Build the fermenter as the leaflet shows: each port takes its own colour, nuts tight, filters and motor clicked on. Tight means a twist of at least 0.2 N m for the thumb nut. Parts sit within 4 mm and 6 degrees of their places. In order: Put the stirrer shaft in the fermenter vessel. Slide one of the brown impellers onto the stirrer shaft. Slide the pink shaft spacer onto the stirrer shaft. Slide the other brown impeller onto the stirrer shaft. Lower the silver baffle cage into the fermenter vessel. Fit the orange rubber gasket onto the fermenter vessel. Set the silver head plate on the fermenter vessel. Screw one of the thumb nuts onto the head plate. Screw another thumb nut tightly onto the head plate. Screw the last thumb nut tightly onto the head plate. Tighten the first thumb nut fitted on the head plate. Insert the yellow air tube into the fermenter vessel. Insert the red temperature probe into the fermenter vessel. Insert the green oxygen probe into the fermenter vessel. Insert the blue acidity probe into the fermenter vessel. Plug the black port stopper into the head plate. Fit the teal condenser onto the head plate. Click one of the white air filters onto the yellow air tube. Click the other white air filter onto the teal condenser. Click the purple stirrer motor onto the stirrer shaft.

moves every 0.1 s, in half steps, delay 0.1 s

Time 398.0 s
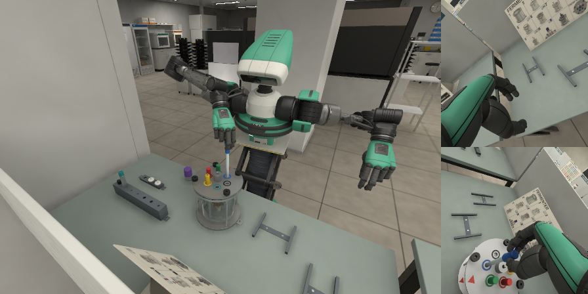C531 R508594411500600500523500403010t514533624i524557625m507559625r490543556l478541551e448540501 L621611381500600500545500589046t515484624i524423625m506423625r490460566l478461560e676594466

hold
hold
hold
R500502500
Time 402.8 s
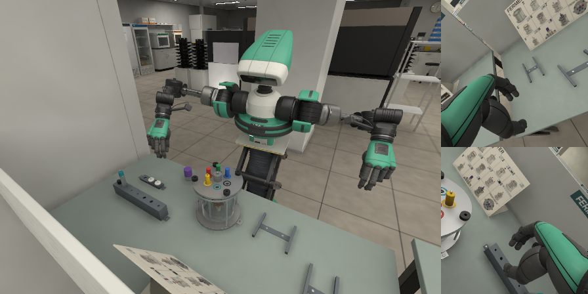C531 R440609424498600496487496401034t515522624i524571625m507572625r490541566l479539559e434571533 L621611381500600500545500589046t515484624i524423625m506423625r490460566l478461560e676594466

R382518521498520500500
R384524521500520500500
R384526521500520502500
R386532521498522502500
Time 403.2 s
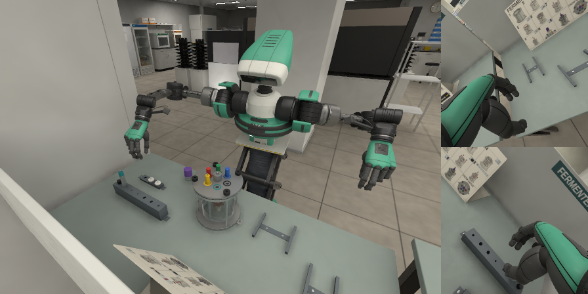C531 R415614428498600496473495404034t515522624i524571625m507572625r490541566l479539559e435575537 L621611381500600500545500589046t515484624i524423625m506423625r490460566l478461560e676594466

R388536522498524502500
R390544522498524500500
R395552518498524500500
R409562516498522502500
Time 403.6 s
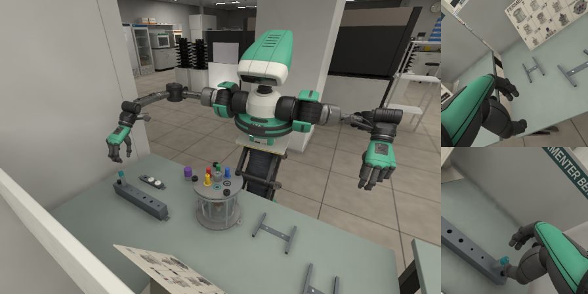C531 R392622433498600495457494410034t515522624i524571625m507572625r490541566l479539559e434577536 L621611381500600500545500589046t515484624i524423625m506423625r490460566l478461560e676594466

R428566513498518502500
R454572510498512502500
R479572503
R496562499
